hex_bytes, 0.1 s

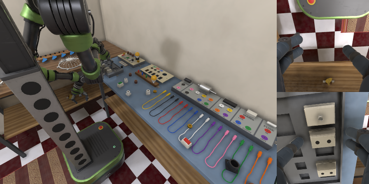R -282 572 992, -3 100 -2, -77 -4 -63, 72, tips 0 -43 145, 12 46 146, -12 47 146. L -506 788 801, 0 100 0, -84 0 -54, 69, tips 0 44 145, 12 -42 147, -12 -42 147. Base. Camera 1413, 0 65 76, 100 0 0

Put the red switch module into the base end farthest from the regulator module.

8068047AC80080080074B800800800800800800800800800800800800800800800718800800800800800800800800800800800800
